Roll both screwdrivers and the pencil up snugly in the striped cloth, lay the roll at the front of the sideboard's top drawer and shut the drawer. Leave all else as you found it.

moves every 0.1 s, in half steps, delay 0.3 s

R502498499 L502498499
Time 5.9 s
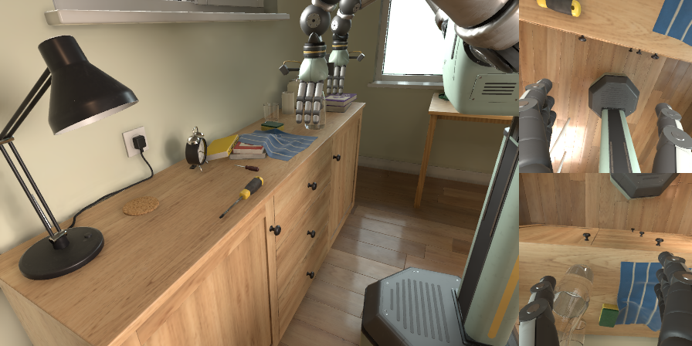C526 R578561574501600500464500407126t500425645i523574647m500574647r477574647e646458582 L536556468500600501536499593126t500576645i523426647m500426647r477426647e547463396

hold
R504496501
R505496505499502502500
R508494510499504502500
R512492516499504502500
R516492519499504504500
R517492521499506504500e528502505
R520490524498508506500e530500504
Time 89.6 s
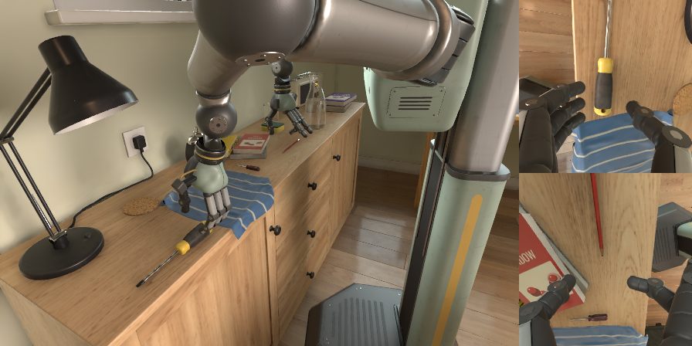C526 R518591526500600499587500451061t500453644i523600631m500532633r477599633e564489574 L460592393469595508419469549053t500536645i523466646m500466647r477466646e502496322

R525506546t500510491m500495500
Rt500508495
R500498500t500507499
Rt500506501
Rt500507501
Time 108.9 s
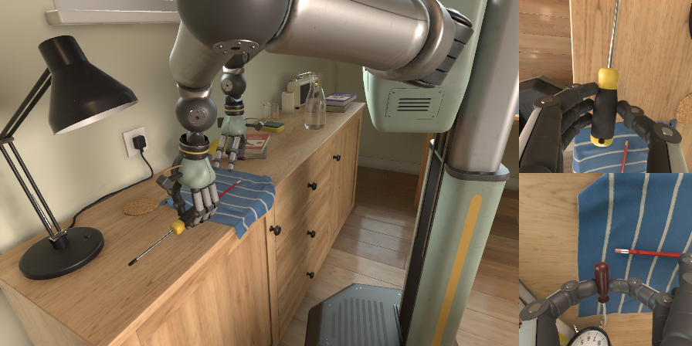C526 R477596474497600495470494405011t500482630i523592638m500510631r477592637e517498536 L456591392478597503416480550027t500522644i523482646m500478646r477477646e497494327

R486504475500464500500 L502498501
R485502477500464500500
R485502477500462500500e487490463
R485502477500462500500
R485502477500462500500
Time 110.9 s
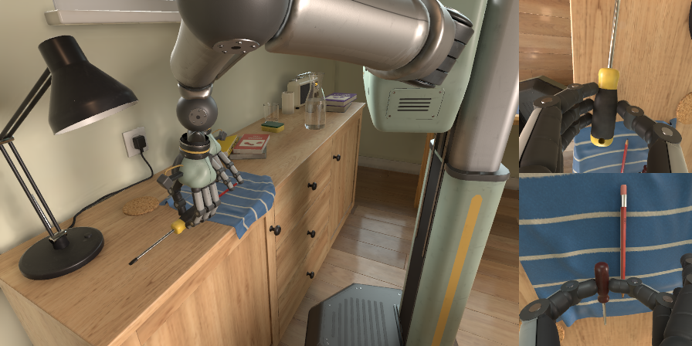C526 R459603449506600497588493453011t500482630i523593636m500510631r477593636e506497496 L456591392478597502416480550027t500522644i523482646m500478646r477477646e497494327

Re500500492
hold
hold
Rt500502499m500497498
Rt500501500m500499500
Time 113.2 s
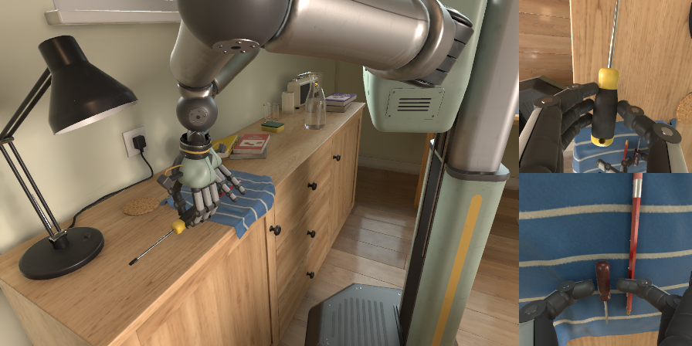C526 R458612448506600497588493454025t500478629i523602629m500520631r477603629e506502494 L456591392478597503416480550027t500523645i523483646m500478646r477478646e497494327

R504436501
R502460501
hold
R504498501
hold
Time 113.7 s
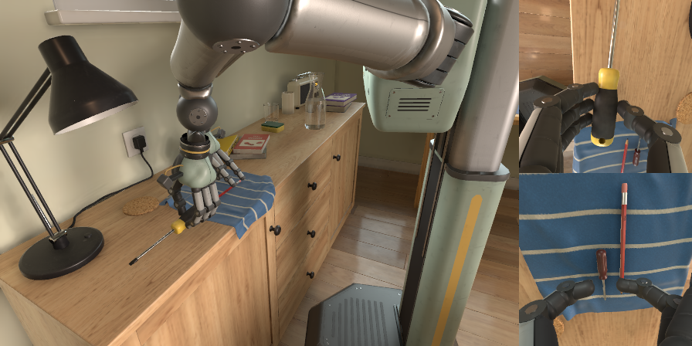C526 R459598448506600497588493454024t500478629i523603629m500520631r477603629e507494496 L456591392478597502416480550027t500523645i523483646m500478646r477478646e497494327

hold
Rt500494506i500496503m500506506r500496503
Rt500480515i500487510m500522515r500487510
Rt500460518i500478515m500541517r500479514
Rt500455511i500476514m500546509r500476514
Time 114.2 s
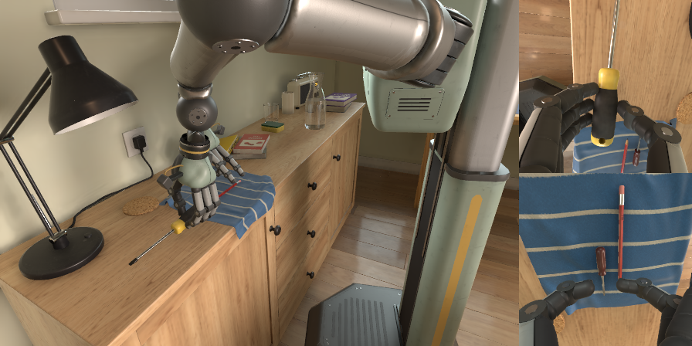C526 R459597448506600497588493454025t500478629i523602629m500520631r477603629e507493496 L456591392478597502416480550027t500523645i523483646m500478646r477478646e497494327

Rt500464502
Ri500490504
Rt500490498m500506499
hold
R507498506t500501499i500497500m500498500r500497500 L504498509
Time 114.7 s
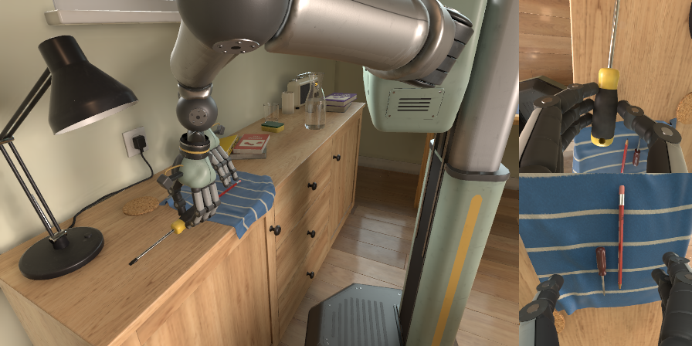C526 R459597448506600497588493454122t500431647i523576646m500570647r477577646e507493496 L456591392478597502416480550027t500523645i523483646m500478646r477478646e497494327

R534496528t500506499i500494500m500494500r500494500 L510496546499498498500
R561492550501502502500t500509499i500491500m500491500r500491500 L518492586495498495500
R574490564501502504500t500510499i500490500m500490499r500490500 L523490608494500492500
R576492564501502504500t500510500i500490500m500489500r500490500 L523492608494500492500e451484611
R577490560503502503500t500508500i500490500m500489500r500490500 L522494603494498492500e459488611
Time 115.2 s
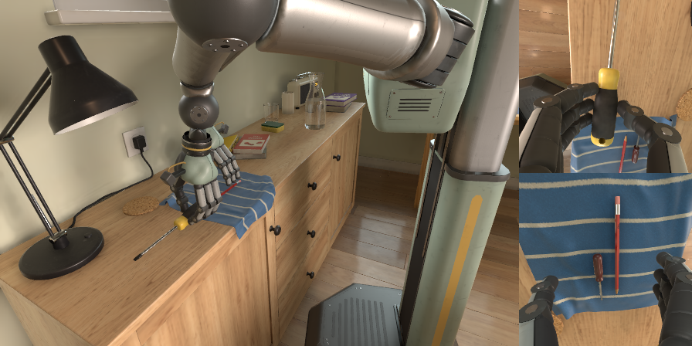C526 R463597452506600497588494453122t500429645i523570646m500569647r477570647e508492500 L458591399479598502415481549027t500523645i523483646m500478646r477478646e495493331

R575490558503502503500t500506500i500489500m500489500r500489500e529476568 L520492603496498491500e469488614
R575492558t500505500i500488500m500489500r500489500 L522494603496500491500e480480619
R575492560501502502500t500506500i500488500m500489500r500489500 L522492603496500493500e490480622
R576492562503502503500t500507500i500488500m500489500r500489500 L522492603496498493500e495494617
R577492560t500509500i500489500m500488500r500488500 L521492605496498493500
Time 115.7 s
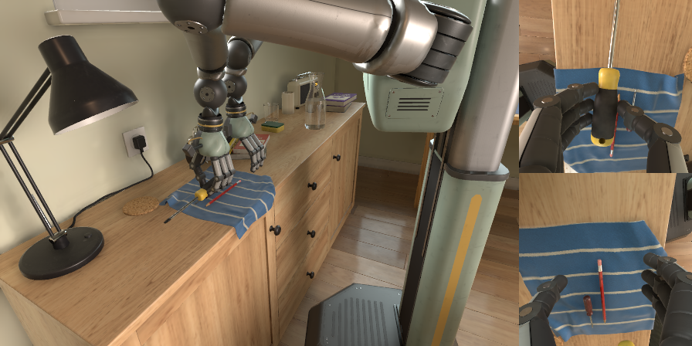C526 R483594469501600499588498452094t500441645i523554646m500553647r477554647e515485523 L463590428488599497414491550027t500523645i523483646m500478646r477478646e483489361

R575494558502500501500t500509500i500488500m500488500r500488500 L522494603496500493500e511498619
R576498556502502501500t500510500i500488500m500488500r500488500 L521500599496500493500e521494620
R579498553t500510500i500488500m500488500r500488500 L514520576497500495500e517514596
R574498547t500510500i500494500m500495500r500489500 L511542551499500496500
R547500527t500510500i500495500m500495500r500495500 L506556522
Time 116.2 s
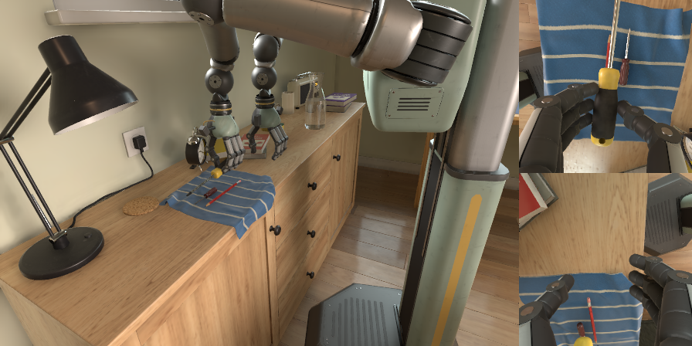C526 R503593485499600500587501451068t500451645i523536647m500536647r477537647e526481542 L469589456496600492413500549027t500523645i523483646m500478646r477478646e483486393

Rt500510500i500496500m500497500r500496500 L501560504
R501498496t500511500m500497500 L499552496
Rt500502500i500499500 L502538494e496536507
Rt500504498i500497499m500497499r500497499 L503518497
Rt500503499i500499500m500499500r500499500
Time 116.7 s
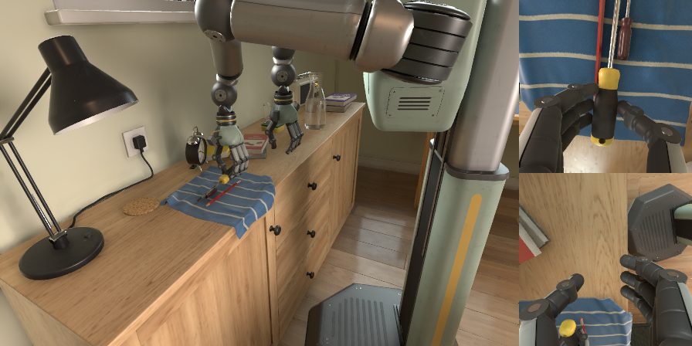C526 R516593493499600501587501450045t500464645i523526647m500527647r477526647e535481552 L471602466499600490413504549027t500523645i523483646m500478646r477478646e485494408

Rt500506500
Ri500501500r500501500
Rt500501500i500500501r500500499
Rt500505498i500497499m500497499r500497499
Rt500502500i500501500m500501500r500501500 L501500496
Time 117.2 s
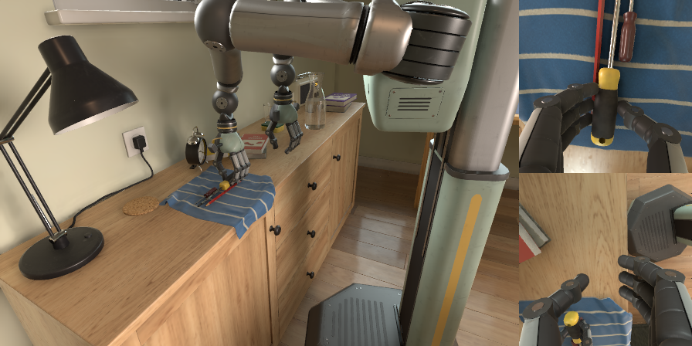C526 R516593493499600501587501450037t500470645i523524646m500525647r477524647e535481552 L471605466498600491413503549027t500523645i523483646m500479646r477478646e484498409

R501498496t500501500i500501500m500501500 L502500494
hold
hold
R501500496
hold
R501498498 Lt500494499i500503499m500503500r500504499
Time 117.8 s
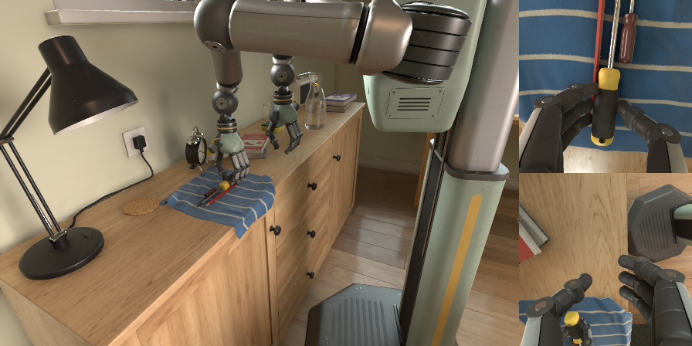C526 R516593493499600501587501450034t500473645i523525647m500525647r477525646e535481552 L471605466498600491413503549027t500523645i523483646m500479646r477478646e484498408

Lt500501500i500501500m500501500r500501500
Li500499500m500499500r500499500
hold
Lt500500499i500498500m500498500r500498500
Lt500501500i500498500m500498500
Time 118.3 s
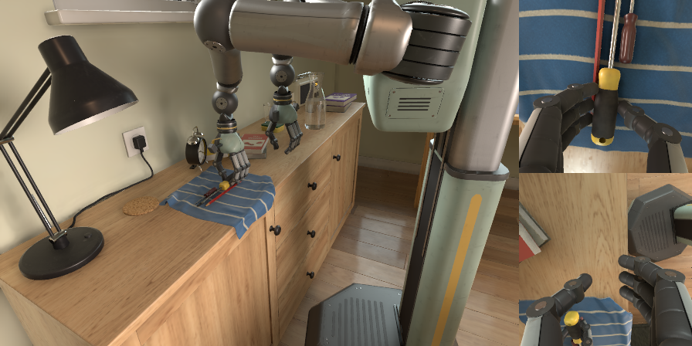C526 R515593493499600501587501450034t500473645i523525647m500525647r477525646e534481552 L471605466498600491413503549028t500524645i523483646m500478646r477477647e484498408

Lt500505500i500494500m500495500r500495500
Lt500508500i500489500m500493500r500494500
Lt500506500m500495500
hold
Lm500499500r500499500
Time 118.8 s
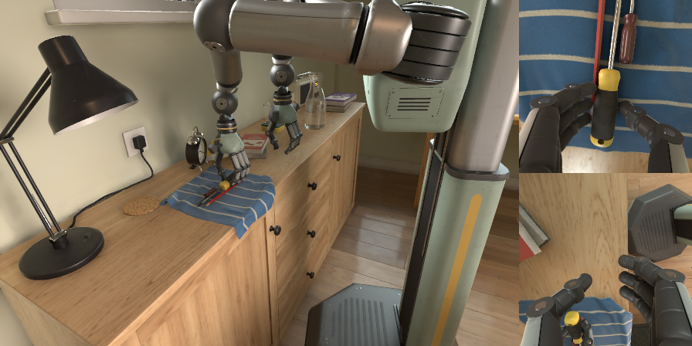C526 R515593493499600501587501450034t500473645i523525647m500525647r477525646e534481552 L471606466498600491413503549035t500527645i523478646m500475646r477474647e484498408

hold
hold
hold
R500498494 L501466496t500497500i500503500m500503500r500504500
R497498487 L501436488t500495500i500505500m500504500r500505500
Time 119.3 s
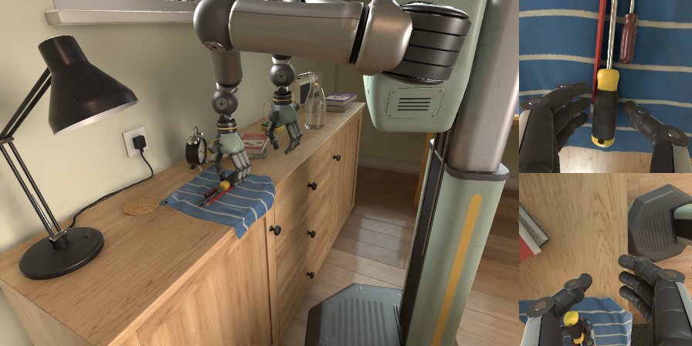C526 R515593493499600501587501450034t500473645i523525647m500525647r477525646e534481552 L471606466498600491413503549043t500532645i523470646m500471646r477470647e484498408

R493500479 L502440455502500499500t500499500i500500501m500499500r500501500
R486500469 L503462420504500499500t500493498i500503499m500503499r500503499
R472504443e456500449 L503480399509500498500t500499500i500501500m500501500r500502500
R460508419e442502424 L504488393509500498500t500496499i500503499m500502500
R456510409e442510418 L507494392509500498500t500489497i500507499m500506499r500506499
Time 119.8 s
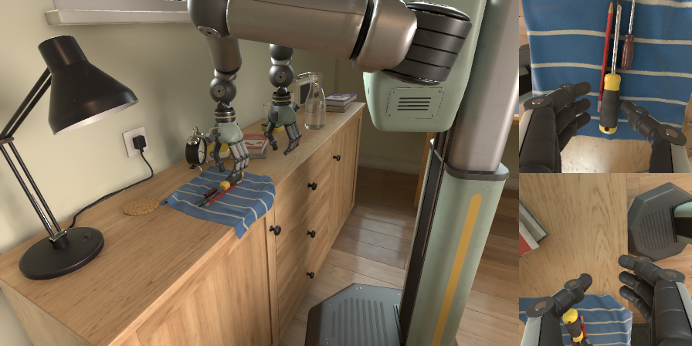C526 R514593490499600501587501450034t500473645i523525647m500525647r477525646e532481550 L471595460499600492413503549039t500529645i523473647m500472646r477473647e483492402

R456508409e447514419 L512496395507500498500t500500501i500501500m500500501r500501500
R458508412499500502500e454516419 L524508403504500499500m500500501r500499500
R460508419e461516421 L534520414
R476504450 L525514447
R492500483 L509504484
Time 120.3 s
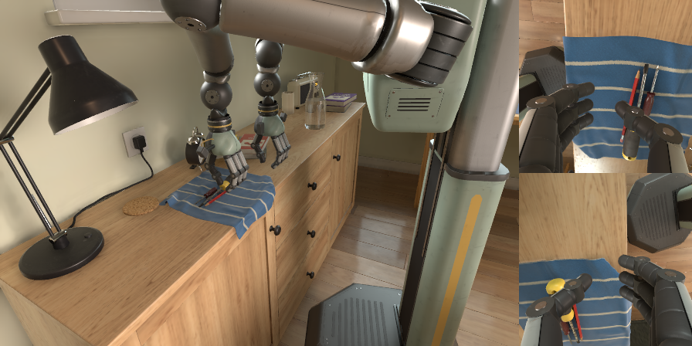C526 R502595468499600501587501450034t500473645i523525647m500525647r477525646e519483531 L473593431500600500413500549029t500522644i523477646m500476646r477477646e482488369

R501500502
hold
hold
hold
R504498501
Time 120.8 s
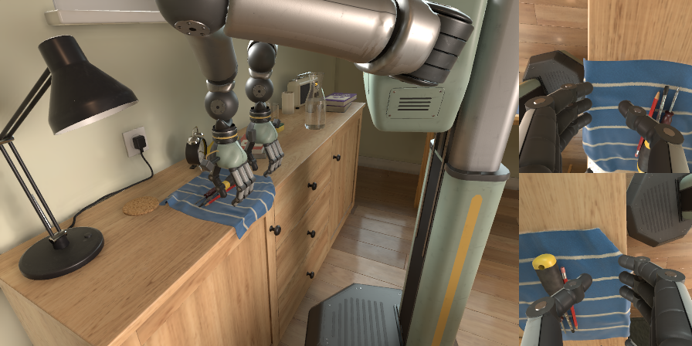C526 R498597459499600501587502450034t500473645i523525647m500525647r477525646e513485520 L476596422499600500413500549034t500526645i523476646m500475647r477475646e484490357

hold
hold
hold
R498522491 L506522502
R497544481 L508546502
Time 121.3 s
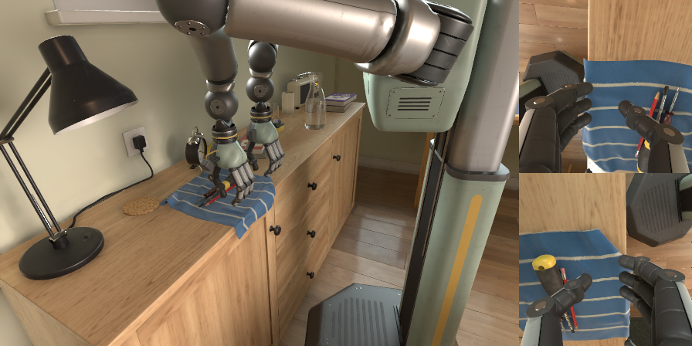C526 R498597459499600501587502450034t500473645i523525647m500525647r477525646e513485520 L476596422500600500413500549034t500526645i523476646m500475647r477475646e484490357

R496546484 L506544500
R498534491 L504530501
R502528499 L504524501500500500500
R504524501 L504522501
R502514501 L504512501
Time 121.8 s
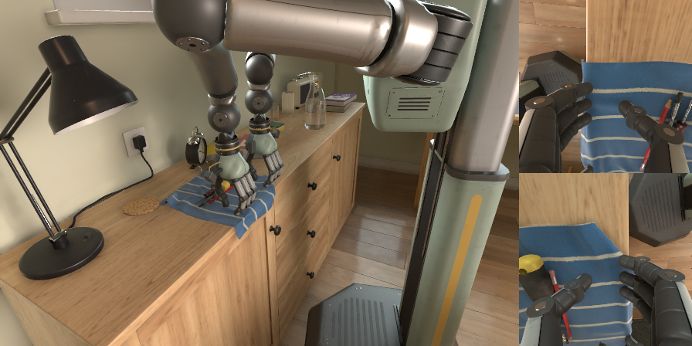C526 R497605457499600501587501451034t500473645i523525647m500525647r477525646e511490517 L477604422500600500413500549034t500526645i523475646m500475647r477475646e482494359

L504504501
Lt500501500
Rm500501501
hold
Ri500502501
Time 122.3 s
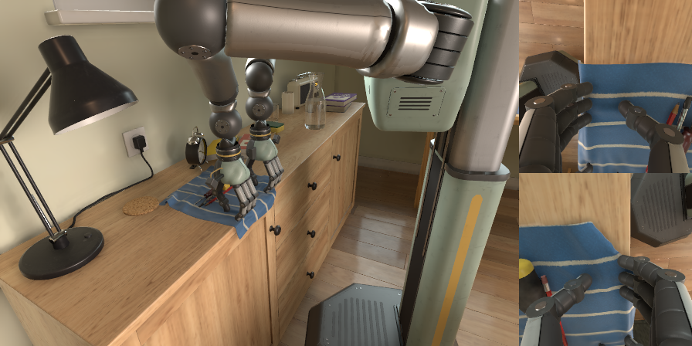C526 R497608456499600501587501451033t500473645i523524646m500524646r477525646e510494516 L477607422499600500413500549033t500526645i523475646m500475647r477475646e481497360

R501508502 Lt500501501
R499510502m500502501 Lt500502501
Rm500502502r500500501
Ri500503501
Ri500503502 Lr500499501
Rm500503502
Ri500502501m500501501r500499500 Lt500500501m500501500r500500501
Rt500504501i500497501m500497501r500495500 L499504502t500496500i500503500m500505500r500504500
R497510503i500495501m500496501 Lt500495500i500504500r500505500
R495510505t500504500i500495500r500495500 L499504504t500495500m500505500r500506500
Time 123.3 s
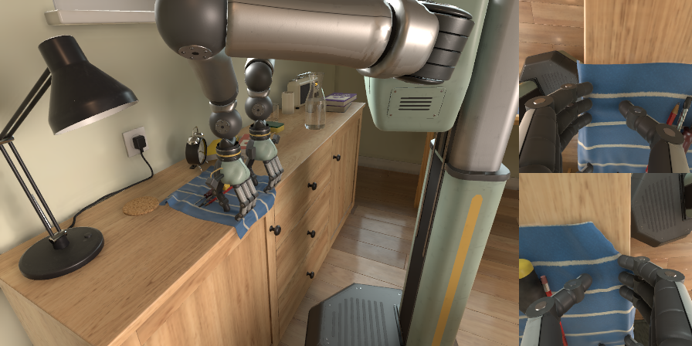C526 R497608456500600500587500451033t500473645i523524646m500524646r477525647e510494516 L477607422499600500413500549033t500526645i523475646m500475647r477475647e481497360

R494510507t500506500i500495500m500496500r500495500 L497504503t500495500i500504501m500505500r500505500
R494510507t500506500i500495500m500496500r500495500 L497504503t500495500i500504500m500505500r500505500
R494510507m500496500r500495500 L498504501t500495500i500504500m500505500r500505500
R496510507t500505500i500496501m500496501r500495500 L498504501t500496500i500505500m500505500r500505500
R496510507t500505500i500496501m500497501r500495500 L499504502t500496500i500505500m500505500r500505500
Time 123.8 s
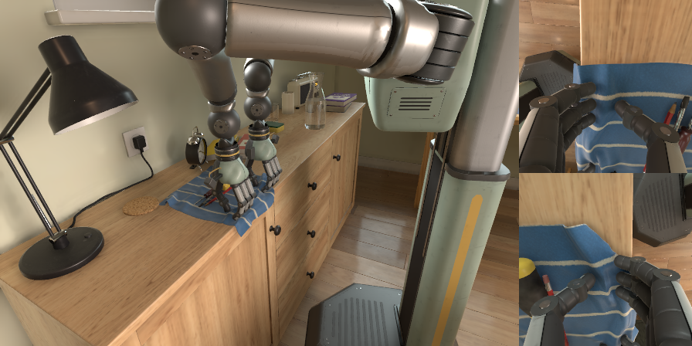C526 R497608456500600500587500451025t500478645i523519646m500521646r477519647e510494516 L476607423499600500413500549022t500521645i523480647m500481647r477481647e481497360

R496508507t500505500i500496501m500497501r500495500 L499504502t500496500i500505500m500505500r500505500
R496508507t500505500i500496500m500496501r500495500 L497504503t500496500i500505500m500505500r500505500
R496508507t500505500i500496500r500495500 L497504503t500496500i500505500m500505500r500505500
R496508507t500505500i500496501m500496501r500495500 L498504501t500496500i500505500m500505500r500504500
Rt500505500i500496501m500496501r500495500 L499504502i500505500m500505500r500504500
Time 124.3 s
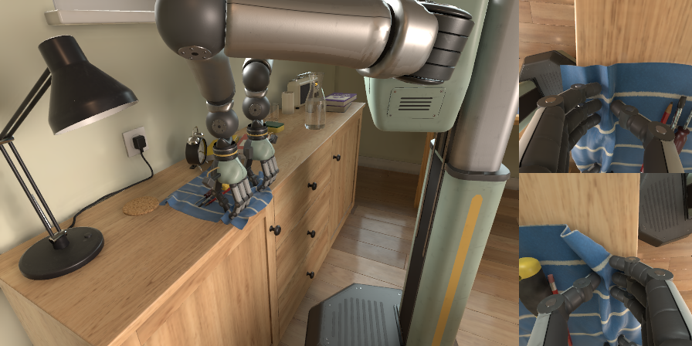C526 R495608457499600500587501450013t500485645i523513646m500515646r477512647e510494516 L475607423499600500413500549009t500515644i523486646m500488647r477488646e481497361

Rt500505500i500496501m500496501r500495500 Lt500496500i500505500m500505500r500504500
Rt500505500i500496500m500496500r500495500 Li500505500m500505500r500504500
Rt500506500i500495500m500501500r500495500 Lt500498500i500505500m500501500r500504500
Rt500501499i500495500r500495500 Lt500501500i500505500r500504500
Ri500495500 Lt500497499i500501500m500503499r500501500
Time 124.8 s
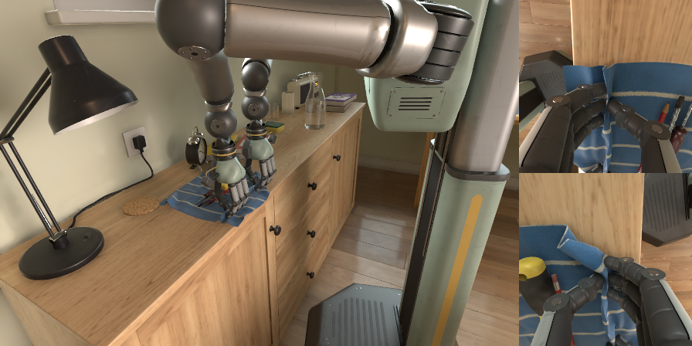C526 R494608458499600501587501450002t500490645i523507647m500510646r477505647e510494517 L474607424500600500413500549000t500512645i523493647m500494647r477494646e481497361

Rt500509496i500497498m500496499r500496498 Lt500488495i500505497m500509497r500505498
Rt500519491i500493496m500491497r500492495 Lt500479489i500509494m500513494r500509495
Rt500527485i500489494m500487495r500488493 Lt500475486i500511494m500516493r500511494
Rt500526485m500486495
Li500504498
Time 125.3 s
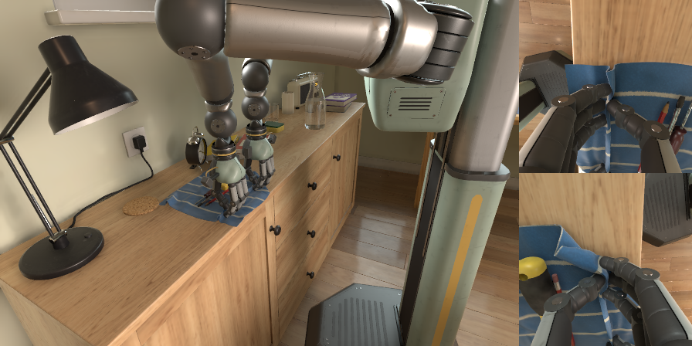C526 R494608458498600501587502450002t500492645i523502646m500511646r477500647e510494517 L474607424499600500413500549000t500511645i523499645m500493647r477499646e481497361

R503508503i500497498
hold
R503500503 L501496498e501492504
R501486504e503486497 L498484499
R498474506 L498472501m500518492
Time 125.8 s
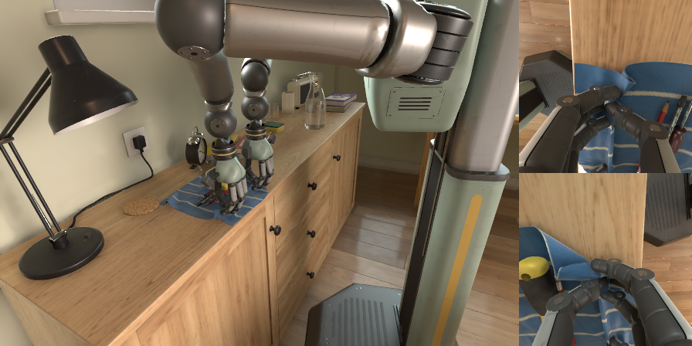C526 R494608458498600500587502451001t500494644i523492641m500512646r477498645e510494517 L474607424500600500413500549000t500509644i523508641m500492647r477503643e481497362

R500466506 L498464501t500478487m500519492
R503474505m500482493 L498472499
R503486505
hold
Li500501500
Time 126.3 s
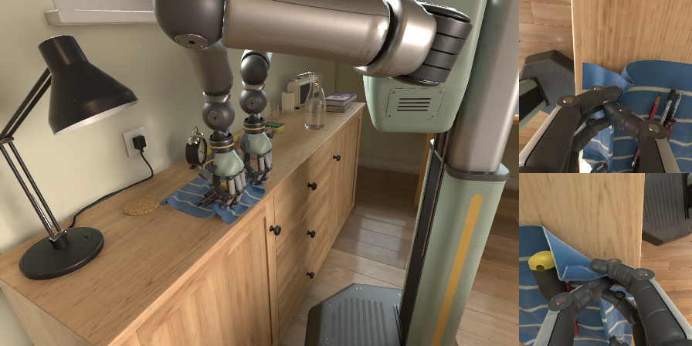C526 R493603458498600500587502451000t500497644i523492640m500515648r477498645e511490517 L474602425500600500413500550000t500507644i523508640m500491648r477503644e482494361

Lm500520491
hold
Lr500507496
hold
hold
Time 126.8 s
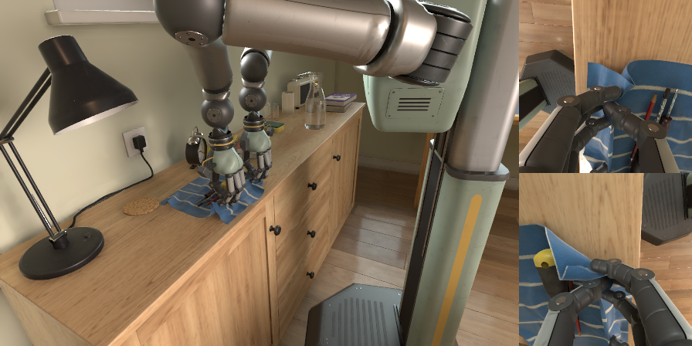C526 R493603458499600500587501451000t500497644i523492640m500515648r477498645e511489518 L473601425500600500413500550000t500507643i523509640m500491648r477503644e482493361

R516502496 L511500489
R526502488 L524500482
R531502484 L529500479
R531502484 L529500479
R531502486 L527502478
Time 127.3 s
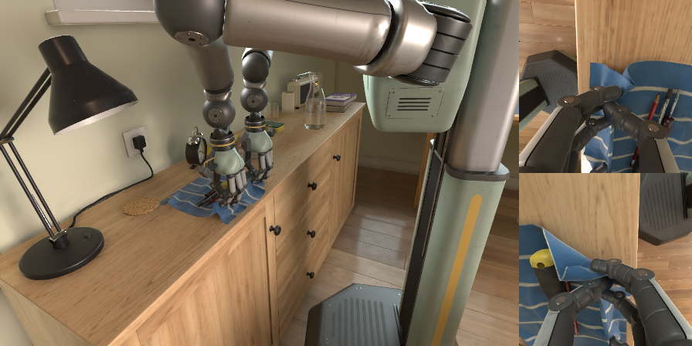C526 R495603457499600500587501451000t500497644i523492640m500515648r477498645e511489517 L475602424500600500413500550000t500507643i523509640m500491648r477503644e482493361

R528502487 L526500480
R521502493 L518500486
hold
hold
hold
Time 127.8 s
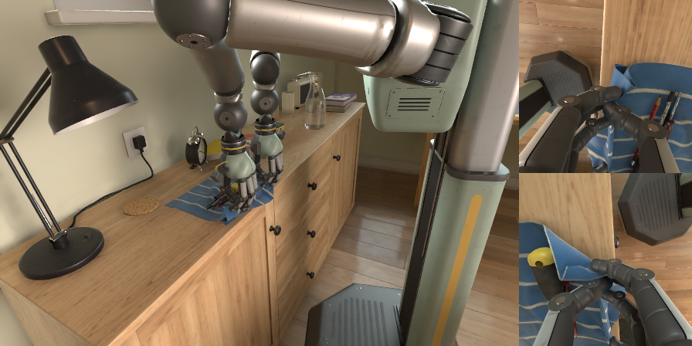C526 R501604452498600500587502451000t500497644i523492640m500515648r477498645e510491514 L482602419500600500413500550000t500507643i523509640m500491648r477503644e483493356

hold
hold
R503494505 L500492500
R497474510 L490468506
R489452516 L480444513
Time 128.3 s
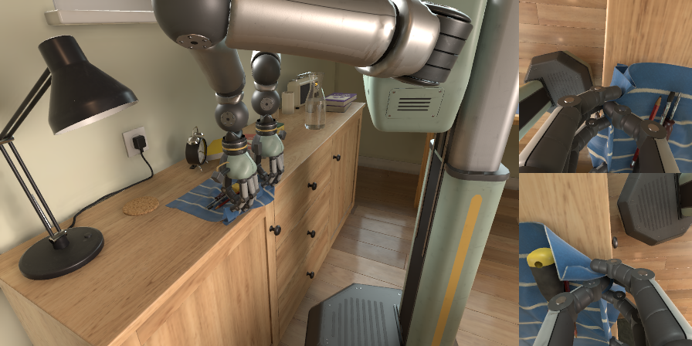C526 R502604452498600500587502451000t500497644i523492640m500515648r477498645e510491513 L482602419500600500413500550000t500507643i523509640m500491648r477503644e483494355

R479446525 L467440522
R469452529e517464521 L457448528e501468525
R458464534 L445460533e499474535
R453474537r500490495 L439472535
R450486538 L436490537
